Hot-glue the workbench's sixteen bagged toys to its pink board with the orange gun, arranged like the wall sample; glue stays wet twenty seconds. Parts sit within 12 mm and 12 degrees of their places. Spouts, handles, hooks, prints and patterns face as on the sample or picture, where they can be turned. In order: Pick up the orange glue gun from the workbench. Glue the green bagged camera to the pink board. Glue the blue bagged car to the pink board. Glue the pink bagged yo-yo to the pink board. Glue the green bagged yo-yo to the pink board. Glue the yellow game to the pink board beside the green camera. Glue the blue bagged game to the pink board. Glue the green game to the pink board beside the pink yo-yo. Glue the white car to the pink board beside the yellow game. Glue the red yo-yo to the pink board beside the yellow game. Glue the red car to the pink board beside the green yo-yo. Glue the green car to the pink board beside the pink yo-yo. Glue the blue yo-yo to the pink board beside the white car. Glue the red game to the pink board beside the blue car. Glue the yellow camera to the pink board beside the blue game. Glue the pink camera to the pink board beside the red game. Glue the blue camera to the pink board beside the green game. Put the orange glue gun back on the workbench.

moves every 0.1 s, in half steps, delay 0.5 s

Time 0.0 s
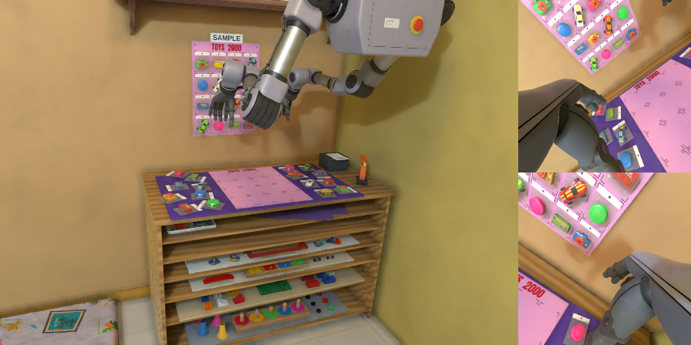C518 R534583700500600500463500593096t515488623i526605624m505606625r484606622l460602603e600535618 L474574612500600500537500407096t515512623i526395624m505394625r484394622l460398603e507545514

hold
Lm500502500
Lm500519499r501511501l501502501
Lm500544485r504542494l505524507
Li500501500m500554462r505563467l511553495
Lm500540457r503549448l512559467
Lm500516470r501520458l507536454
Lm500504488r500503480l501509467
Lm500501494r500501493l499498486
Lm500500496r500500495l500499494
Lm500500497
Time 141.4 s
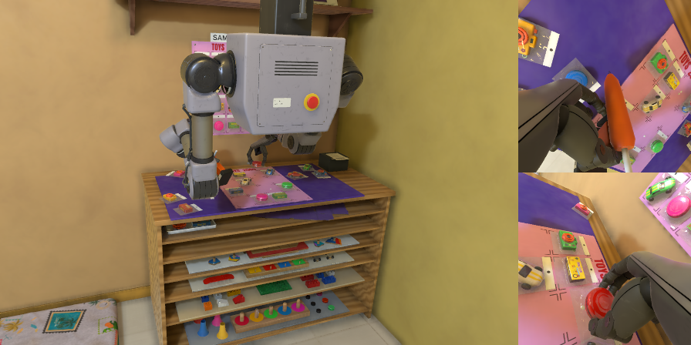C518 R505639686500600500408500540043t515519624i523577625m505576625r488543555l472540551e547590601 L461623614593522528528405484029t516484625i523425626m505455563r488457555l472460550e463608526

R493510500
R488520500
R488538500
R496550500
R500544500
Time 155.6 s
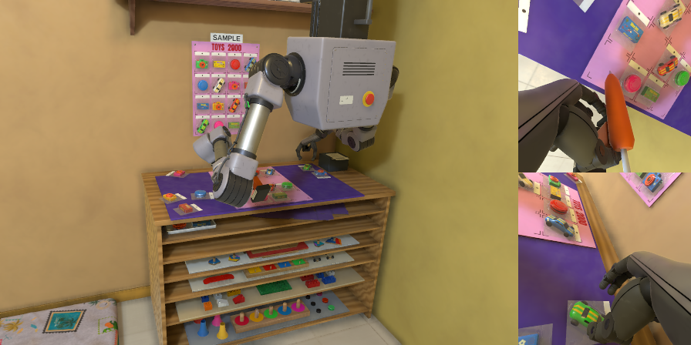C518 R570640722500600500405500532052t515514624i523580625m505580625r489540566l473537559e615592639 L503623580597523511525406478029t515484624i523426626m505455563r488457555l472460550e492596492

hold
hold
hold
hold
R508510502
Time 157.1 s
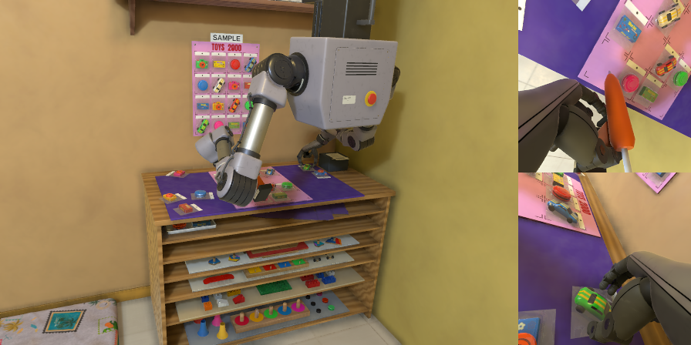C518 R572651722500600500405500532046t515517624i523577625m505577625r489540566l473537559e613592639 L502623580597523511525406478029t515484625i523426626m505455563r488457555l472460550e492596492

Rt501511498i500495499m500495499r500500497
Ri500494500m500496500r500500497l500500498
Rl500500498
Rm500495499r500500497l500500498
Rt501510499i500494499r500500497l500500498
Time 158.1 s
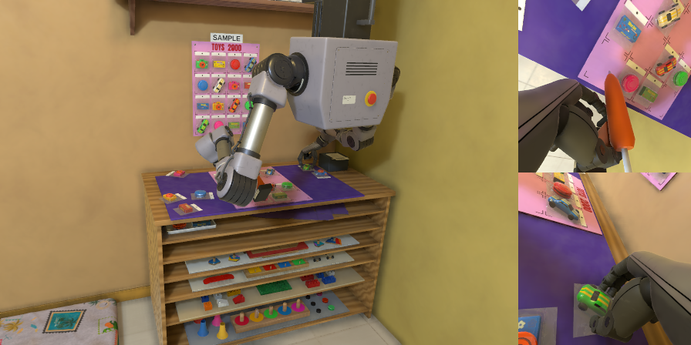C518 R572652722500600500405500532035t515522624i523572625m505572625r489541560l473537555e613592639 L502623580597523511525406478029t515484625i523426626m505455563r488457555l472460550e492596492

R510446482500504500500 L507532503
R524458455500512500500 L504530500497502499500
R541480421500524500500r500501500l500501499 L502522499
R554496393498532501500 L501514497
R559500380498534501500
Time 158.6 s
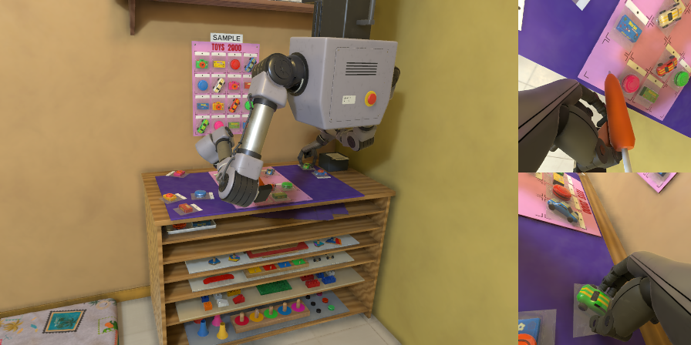C518 R571647722500600500405500532035t515522624i523572625m505572625r488542556l473538552e615593638 L503625581597523511525406478029t515484625i523426626m505455563r488457555l472460550e496598494

R557498382498534501500
R556496384498534501500
R549496400500528500500
R535498427500520500500
R519500458498512501500
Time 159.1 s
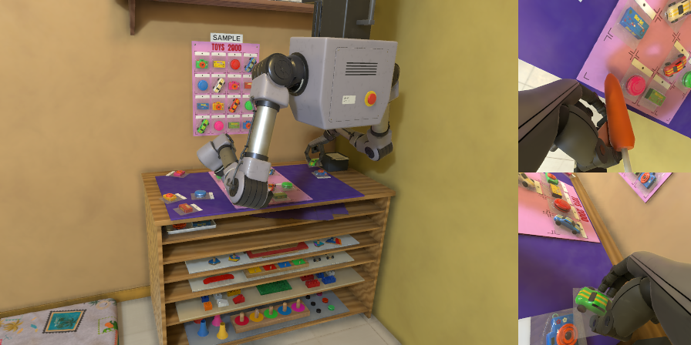C518 R581640703500600500413500549035t515523624i523572625m505572625r488543556l472540551e639599616 L504632581597523509524405479029t515484625i523426626m505455563r488457555l472460550e501600496

R508500486
R502500499
hold
hold
hold
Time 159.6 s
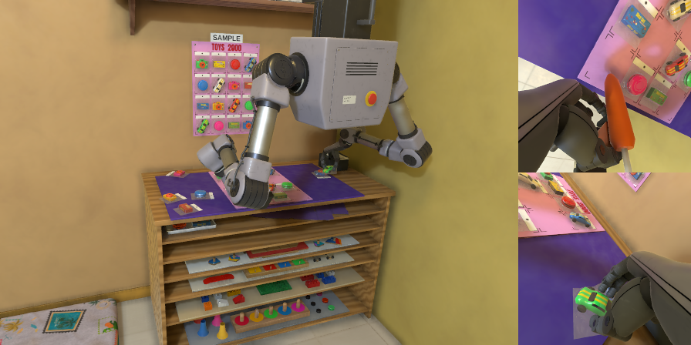C518 R594639677500600501428500570035t515523624i523572625m505572625r488543556l472540551e659593595 L504632581597523510524405479029t515484625i523426626m505455563r488457555l472460550e501600496

R500500500 Lt502485498i498517497m500501501r500500501l500500501
Lt503474494i497527492
Lt504465489i497536486
Lt506465490i497536486
hold
Lm500499499
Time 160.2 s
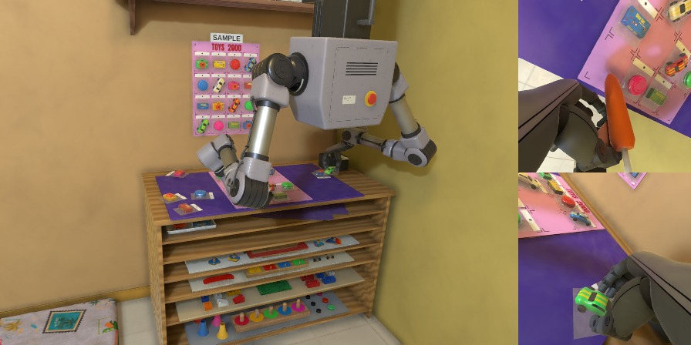C518 R594639677500600500429500570035t515523624i523572625m505572625r488543556l472540551e660593595 L504632581597523510524405479029t515484625i523426626m505455563r488457555l472460551e501600496

L498496501t508472492i498530489r500500499l500500499
L498484501t508478494i498525492
L500470500t507482496i498521494
L499462498t505484497i498519495
L500460500t504486497i498518495
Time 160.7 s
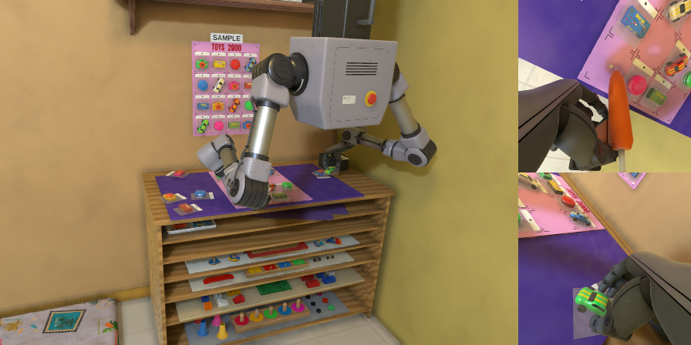C518 R594639677500600500429500570035t515523624i523572625m505572625r488543556l472540551e660593595 L504632581597523510524405479022t513479624i523429625m505456564r488457556l472460551e501600496

L500474500t504486498i499517496
Lt504487498i499516496
Li498515497
Lt503486498
Lt503487498i498514497
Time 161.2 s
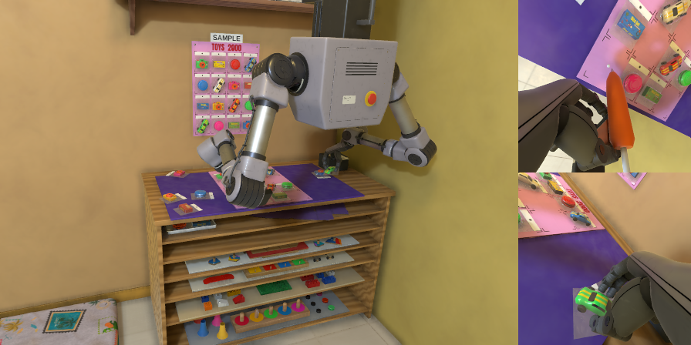C518 R594639677500600500429500570035t515523624i523572625m505572625r488543556l472540551e660593595 L503625581597523510525405479026t515481625i523427626m505455563r488457555l472460550e495598494

Lt503488498
hold
L497500514500496500500
L490500534500492500500
L482502567500488500500
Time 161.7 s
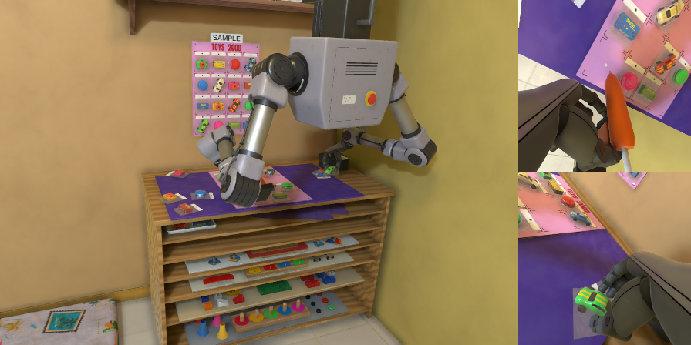C518 R594639677500600500429500570035t515523624i523572625m505572625r488543556l472540551e660593595 L504623581597523510524405479028t516483625i523426626m505455563r488457555l472460550e494598494

L476504599500480500500
L472506620500476500500
L472504624500476500500
Rt500510498 L469504626498474501500
L469504624499474503500
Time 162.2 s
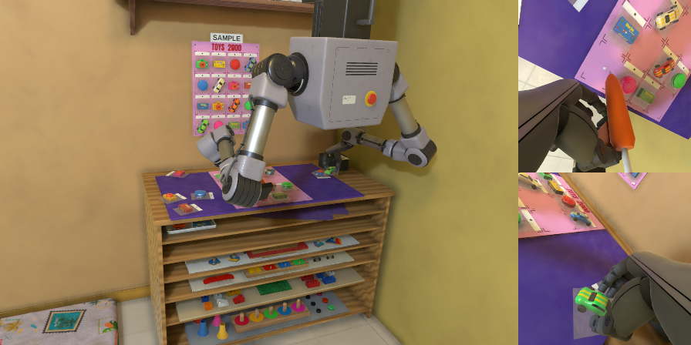C518 R594639676500600500429500570035t515523624i523572625m505572625r488543556l472540551e660593595 L502623586596523513525405480028t515483624i523426626m505455563r488457555l472460550e498602502

L475508606501478502500
L483512573500484500500
L489516539498490501500
L495520515
L499516503
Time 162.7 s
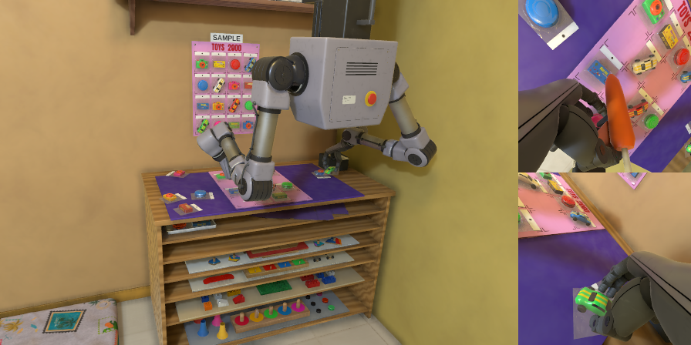C518 R594639676500600500429500570035t515523624i523572625m505572625r488543556l472540551e660593595 L494625619591523534529405486028t516483624i523426626m505455563r488457555l472460550e507608536

hold
L499500498500498500500
hold
hold
Lt503479496i498524493m500501501r500500501l500500501
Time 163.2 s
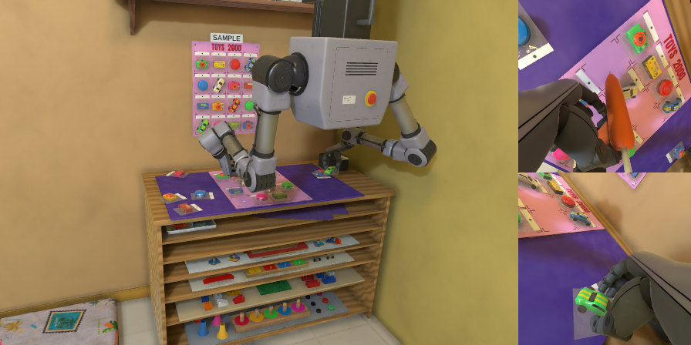C518 R594639677500600500429500570035t515523624i523572625m505572625r488543556l472540551e660593595 L491629633588523542531406488028t515483624i523426626m505455563r488457555l472460550e508607545

Lt504467491i497534487
Lt505464489i497537485
hold
Lm500499499
hold
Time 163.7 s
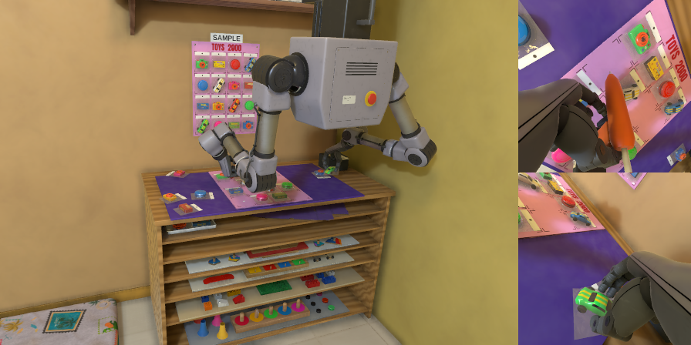C518 R594639676500600500429500570035t515523624i523572625m505572625r488543556l472540551e660593595 L491629633587523543531406489028t515483624i523426626m505455563r488457555l472460550e508607545

Li497534486r500500499l500500499
L500492500t507475493i498528490
L500482500t507480495i498524492
L500474500t507483496i498521494
L500470500t505485497i498518495
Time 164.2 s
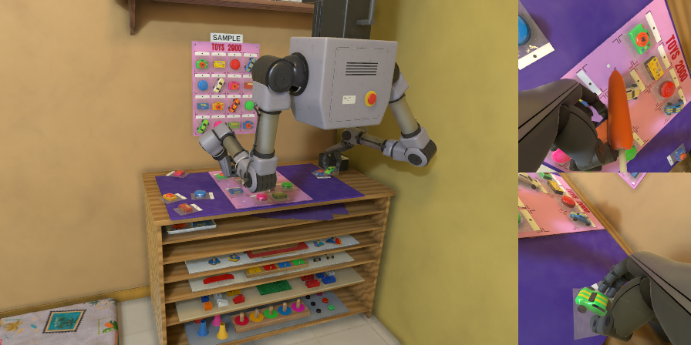C518 R594639677500600500429500570035t515523624i523572625m505572625r488543556l472540551e660593595 L491629633587523543531406489022t513479624i523429625m505455563r488457556l472460551e508607545

L500476500t504486498i498517496
Rt502510498m500494498 Lt503486498i498516496
L500498500t503486498i498516497
Lt504486498i499515497
Lt504487498
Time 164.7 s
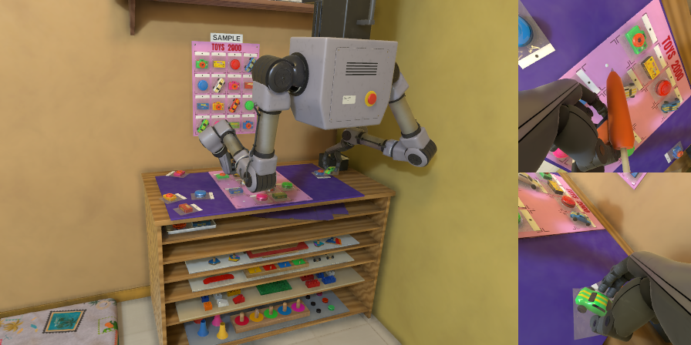C518 R594639677500600500429500570035t515523624i523572625m505572625r488543556l472540551e660593595 L491624633587523543531406489026t516482624i523427626m505455563r488457555l472460550e508607546

Li498515496
B499503504
B496509513
Lt502488498i498515497 B491518526
B487527539
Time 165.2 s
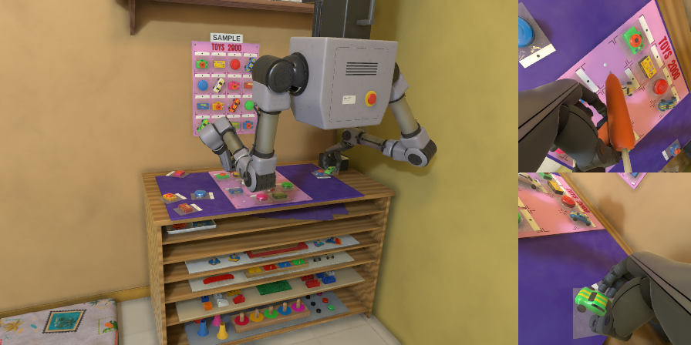C518 R594639676500600500429500570035t516523624i523572625m505572625r488543556l472540551e660593595 L491623633587523543531406489028t516483625i523426626m505455563r488457555l472460550e508607546

B483535550
B480541559
B477546567
B474549572
B473551576
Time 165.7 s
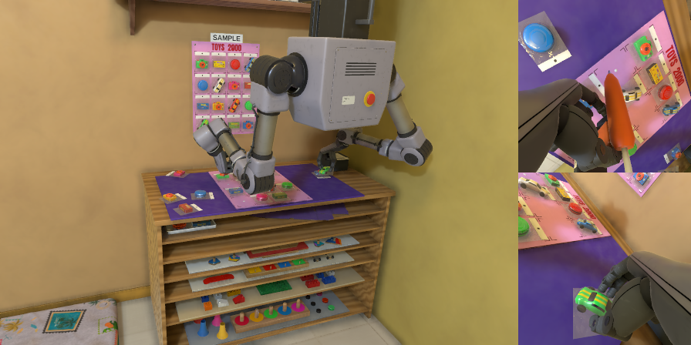C518 R581639672500600500424500565035t516523624i523572625m505572625r488543556l472540551e652593595 L481623621584523549532406491028t515483624i523425626m505455563r488457555l472460550e504607535

B473552576
B474551575
Rt500510498 L500498500 B476546568
B478542563
B481536554
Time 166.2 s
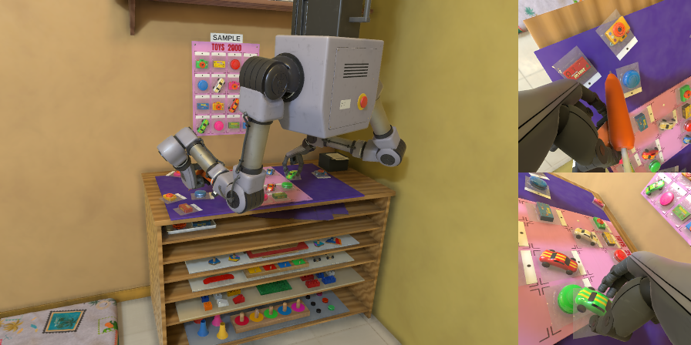C518 R537639647500600500410500544035t516523624i523572625m505572625r488543556l472540551e625593590 L453623572569523569533406499028t515483624i523425626m505455563r488457555l472460550e497607495

B486529543
B490522532
B494513519
hold
hold
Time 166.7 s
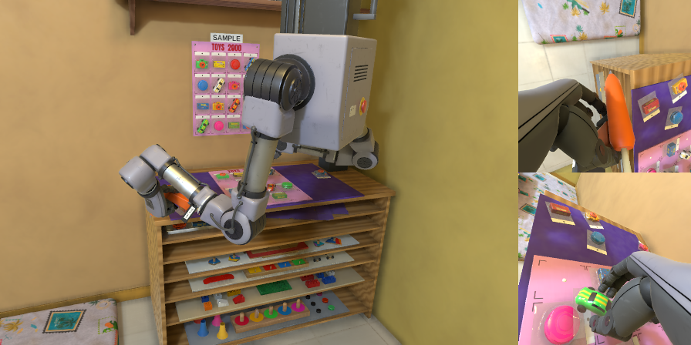C518 R501639611500600500402500520035t515522624i523572625m505572625r488543556l472540551e601593579 L438623518549523584532406507028t515483624i523425626m505455563r488457555l472460550e500607455

hold
hold
hold
hold
hold
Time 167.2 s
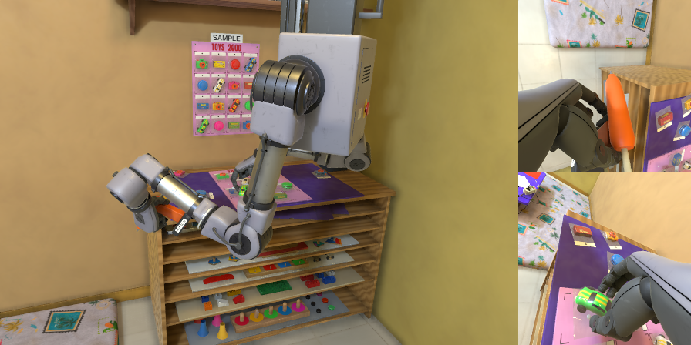C518 R494639601500600500401500514035t515522624i523572625m505572625r488543556l472540551e595593575 L437623505544523587532406509028t515483624i523425626m505455563r488457555l472460550e502607445

hold
hold
R498510497500504500500
R497522495500508500500
R497540495
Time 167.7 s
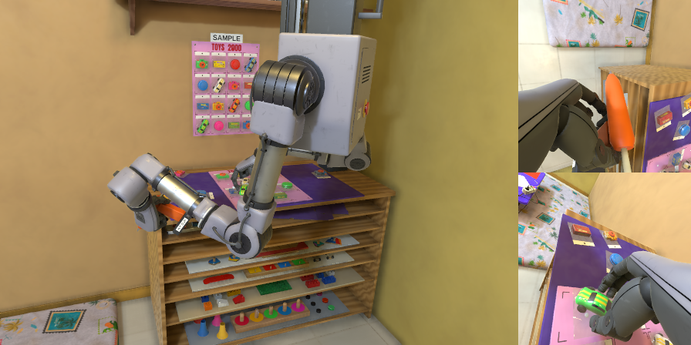C518 R493639602500600500401500514035t515522624i523572625m505572625r488543556l472540551e595593575 L437623505544523587532406509028t515483624i523425626m505455563r488457555l472460550e502607445

R499550498
R500544500500502500500
R500528500t500507499i500496499m500496499 Lt504489499
R500514500t500503500i500499500m500499500
Rt501500500i500501500m500501500
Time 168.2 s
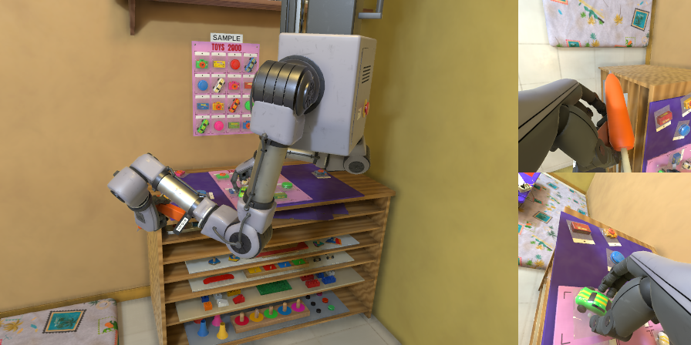C518 R493644601500600500401500517035t515522624i523572625m505572625r488543556l472540551e593596570 L437623505544523587532406509028t515483624i523425626m505455563r488457555l472460550e502607445

Rt501500500
Ri500501500m500501500
Rt500499500i500501500m500501500
Rt500497500i500503500m500503500
Rt500496500i500504500m500504500
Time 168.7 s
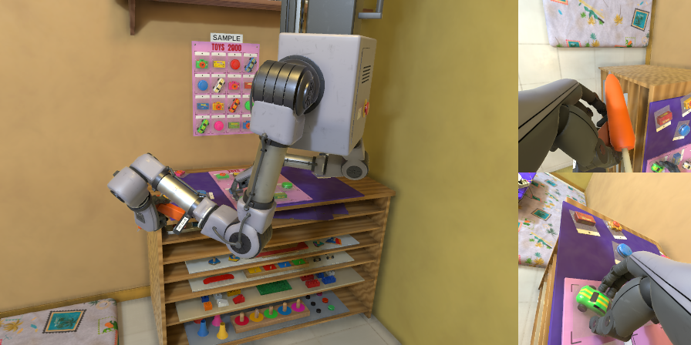C518 R493650601500600500402500518037t515521624i523572625m505572625r488543556l472540551e591598566 L437623505544523587532406509029t516484625i523425626m505455563r488457555l472460550e502607445

Rt500496500m500503500
Rt500498500m500501500
Rr500499501l500500501
Rr500498505l500499504
Rr500499505l501498505
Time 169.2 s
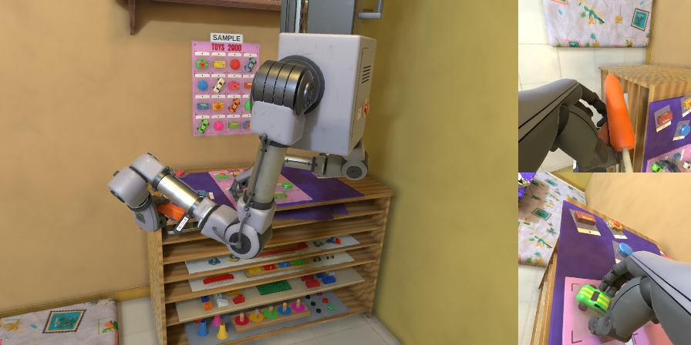C518 R493650601500600500402500518043t515518624i523576625m505576625r488543556l472540551e591598566 L437623505544523587532406509029t516484625i523425626m505455563r488457555l472460550e502607445

Rr500499505l501498506
Rr500499505
R498498501r500499504l500500503 L500498500500500500500
R500482500r500499503 L495498499501500506500
R498464501t500498500i500502500m500502500l500500501 L486498497501502513500
R492456502500506500500t500495500i500505500m500506500 L478498495501502525500t502488498
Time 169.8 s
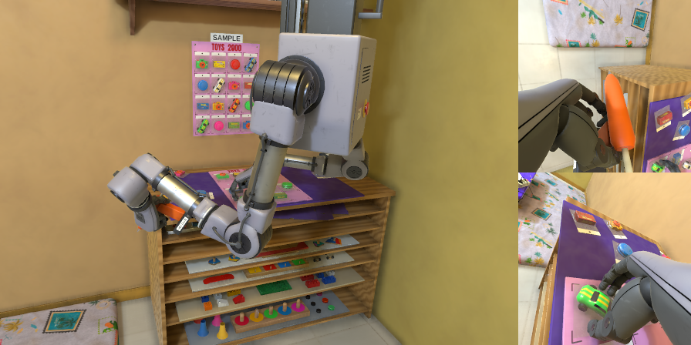C518 R493650601500600500402500518046t515516624i523577625m505577625r488542561l473538555e591598566 L437623505544523587532406509029t516484625i523425626m505455563r488457555l472460550e502607445

R478454506500514500500t500493500i501506500m500507500 L470496493503502536500
R453472515500532500500 L467496492503504540500
R428490520500550500500 L464496491504504542500
R408500523500562500500i500501500 L462494490504504542500
R402500524502568499500 L463496489504502542500
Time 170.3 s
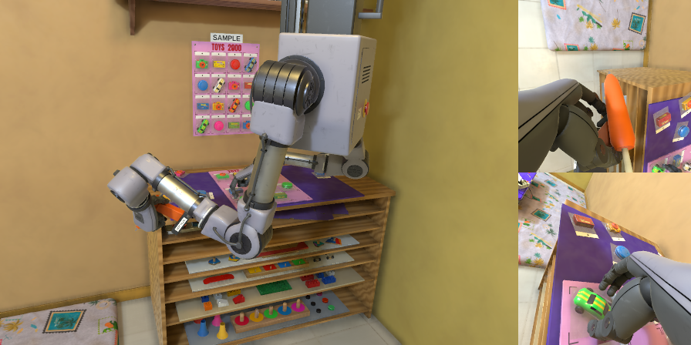C518 R493645601500600500402500519048t515515624i523578625m505578625r489540566l473538559e592597568 L435623504543526586539408509029t516484625i523425626m505455563r488457555l472460550e503607445

R400500528502572499500 L464498491504502542500
R399500526502572499500 L466496490503502543500
R401500525502568499500 L467496492503504540500
R407500524502564499500 L470498493504504537500
R429500517502548499500 L475498494503502528500
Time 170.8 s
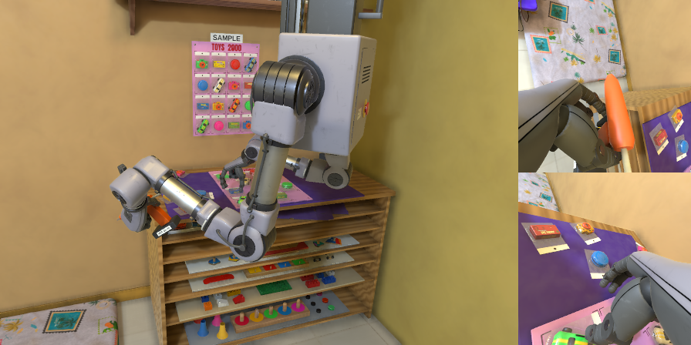C518 R476640606499600499417500556060t515509624i524584625m505584625r489540566l473538559e563608554 L425622502534538586570429504029t515484624i523426626m505455563r488457555l472460550e505608442

R453500512502532499500 L485498495502500520500
R478500506502516499500
L500500500499500503500
hold
hold
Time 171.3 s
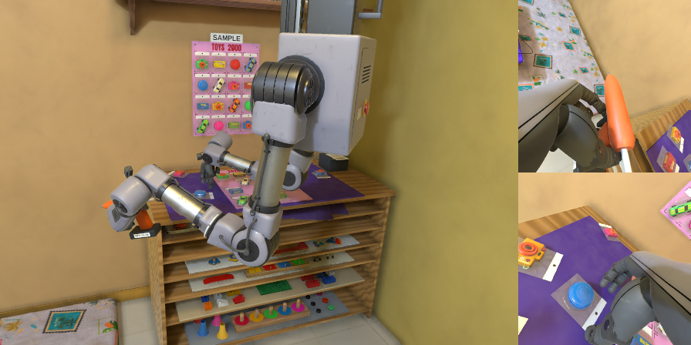C518 R451640613500600500465500594060t515509624i524584625m505584625r489540566l473538559e527602549 L416622500521546586591460499029t515484624i523426626m505455563r488457555l472460550e507608438

hold
hold
hold
L501498502
hold
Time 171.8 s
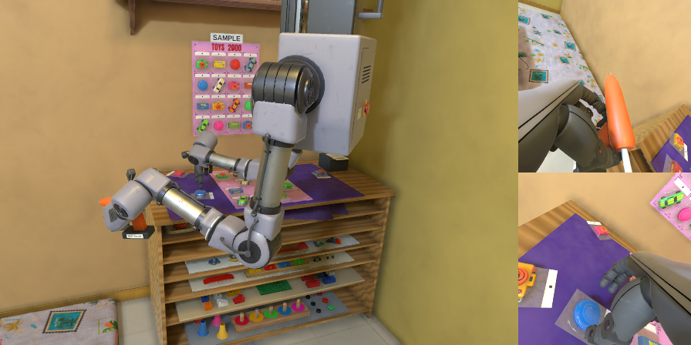C518 R447640614500600500475500597060t515509624i524584625m505584625r489540566l473538559e523601549 L415622499518547586594466499029t515484624i523426626m505455563r488457555l472460550e508608437

hold
hold
R501512502500502500500
R501524502499502503500
R501540502
R500550500500500500500t500502500i500498500m500498500
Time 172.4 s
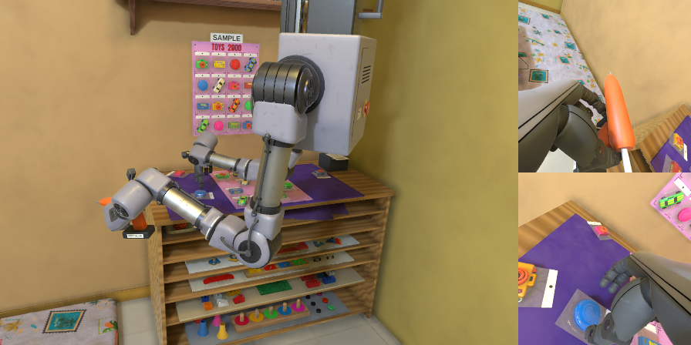C518 R447640614500600500475500597060t515509624i524584625m505584625r489540566l473538559e523601549 L415622500518547587594466499029t515484624i523426626m505455563r488457555l472460550e508608438

R500542500t500505500i500495500m500495500
R500528500i500498500m500498500
R500514500t500501500i500499500
R500504500m500500501
Rt500504500i500497500m500498500
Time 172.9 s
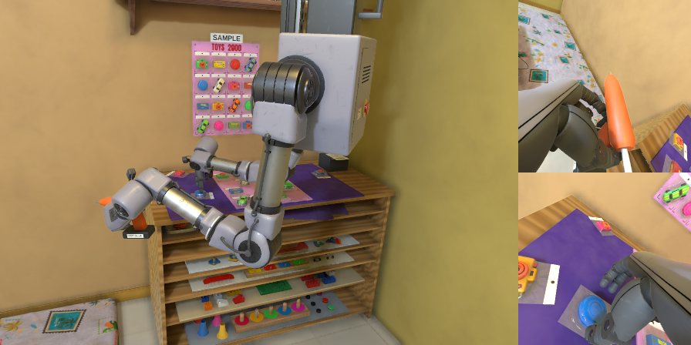C518 R447648614500600500476500597060t515509624i524584625m505584625r489540566l473538559e524601550 L415622499518547587594466499029t515484624i523426626m505455563r488457555l472460550e508608438

Rt500509499i500495499m500496499r500500497l500500498
Rt500512499i500494500m500494499
Rr500500497l500500497
Rt501510499i499494500m500495500r500500497
Rt501511498i499493499m500494499l500500498
Rr500500497l500500498
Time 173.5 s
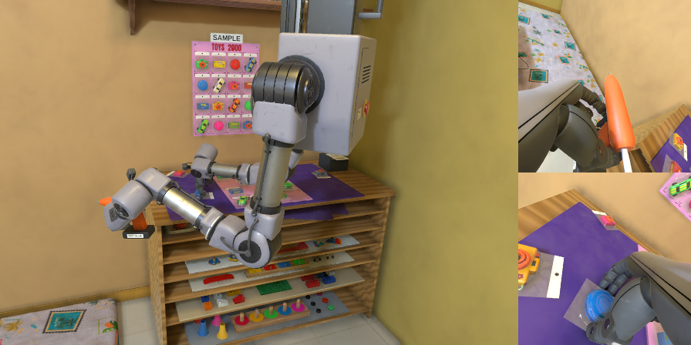C518 R447652614500600500476500597051t515514624i523579625m505580625r489540566l473538559e524601550 L415622500518547587594466499029t515484624i523426626m505455563r488457555l472460550e508608438

Rr500501497l500500498
R500498500l500501498
R500482500
R498464501r500501498l500501498
R500448504500494500500
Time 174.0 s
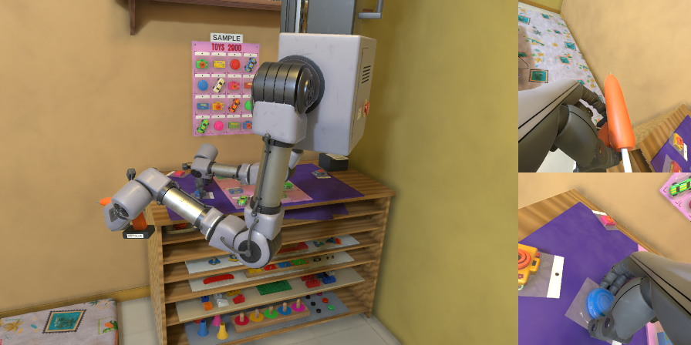C518 R447652614500600500476500597044t515517624i523577625m505576625r489540561l473538555e524601550 L415622499518547587594466499029t515484624i523426626m505455563r488457555l472460550e508608438

R506446510500486500500
R519462524500468500500r500501499l500501499
R529486536500450500500 L500500500
R537498546500436500500
R542498550500430500500
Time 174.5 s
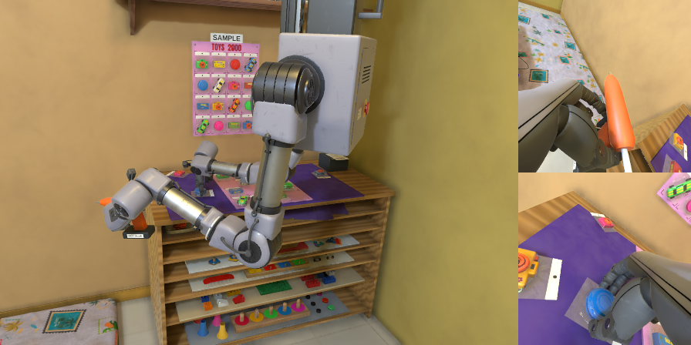C518 R447647614500600500475500597044t515517624i523576625m505576625r488541557l473539552e525601550 L415622499518547587594466499029t515484624i523426626m505455563r488457555l472460550e508608438

R539496549500430500500
R539496549500428500500
R539496549498428501500
R540498551498428501500
R540498551498430501500
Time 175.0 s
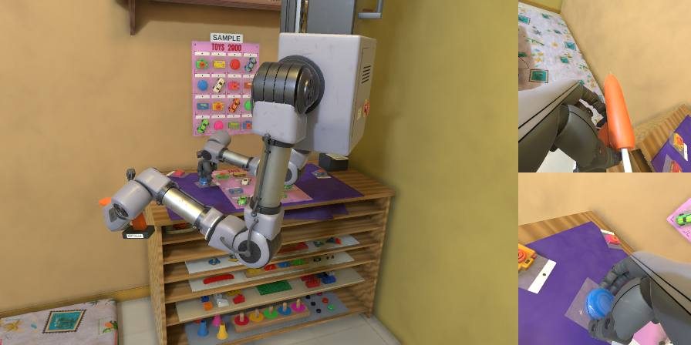C518 R454640623500600500438500579044t515517624i523576625m505576625r488543556l472540551e539604563 L415622499518547587594466499029t515484624i523426626m505455563r488457555l472460550e508608437

R540498551498428501500
R540496551500430500500
R536496548500436500500
R526498536498450501500
R518498522498466501500
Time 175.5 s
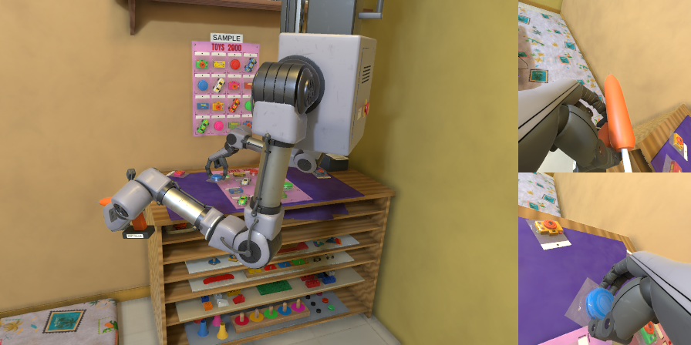C518 R465640636500600500403500523044t515517624i523576625m505576625r488543556l472540551e556594588 L415622499518547587594466499029t515484624i523426626m505455563r488457555l472460550e508608437

R510500508499484498500
R504500502
hold
hold
R499510503
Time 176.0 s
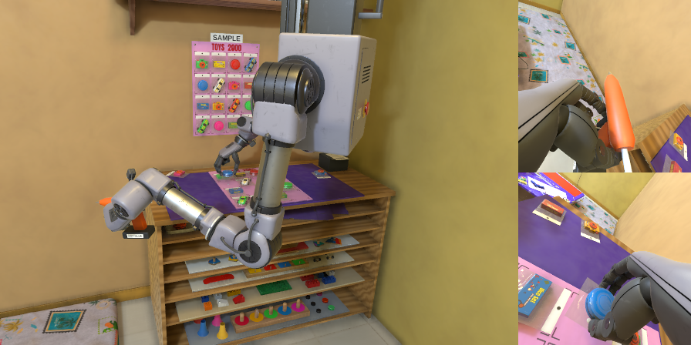C518 R473639647499600500406499467044t515517624i523576625m505576625r488543556l472540551e552583602 L415622500518547587594466499029t515484624i523426626m505455563r488457555l472460550e508608438

R501522502
R500540500
R500550500
R499542498
R500528500t501509499i500495499m500496499
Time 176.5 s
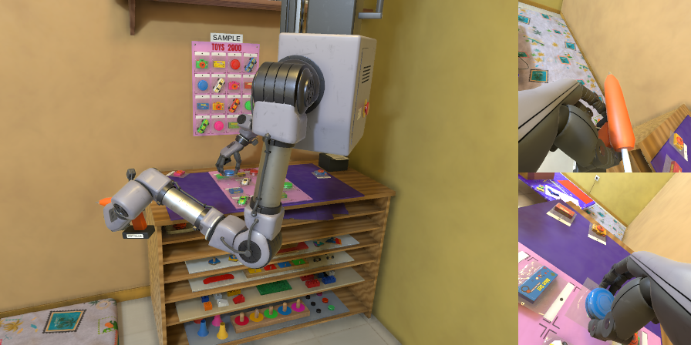C518 R474639648500600500407500463044t515517624i523576625m505576625r488543556l472540551e551583602 L415622499518547587594466499029t515484624i523426626m505455563r488457555l472460550e508608437

R498514501t500503500i500498500m500499500
R498504501t500499500i500501500m500501500
hold
Ri500501500m500501500
Rt500499500i500501500m500501500
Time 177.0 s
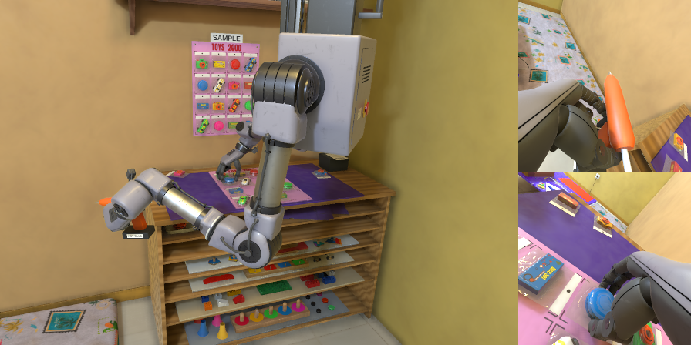C518 R475649648500600500407500463044t515517624i523576625m505576625r488543556l472540551e546584600 L415622499518547587594466499029t515484624i523426626m505455563r488457555l472460550e508608438

Rt500497500i500503500m500503500
Rt500496500i500505500m500504500
Rt500497500m500503500
Ri500502500
Rr500500501l500500501
Ri500499500
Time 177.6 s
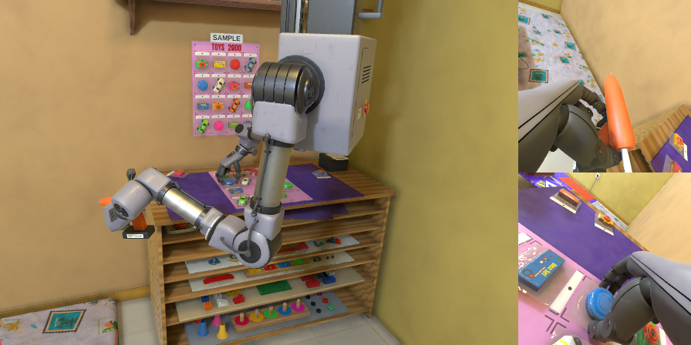C518 R474651648500600500407500463049t515515624i523578625m505578625r488543556l472540551e546584599 L415622499518547587594466499029t515484624i523426626m505455563r488457555l472460550e508608437

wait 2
R500480500
R501458497501502502500t500499500i500502500m500502500r500499502l500499501
R499450491501508502500t500495500i500505500m500505500r500499505l500499504
R495458477500520500500t500494500i501507500m500507500r500499505l500498505
R488478449499540498500r500499505l500499504
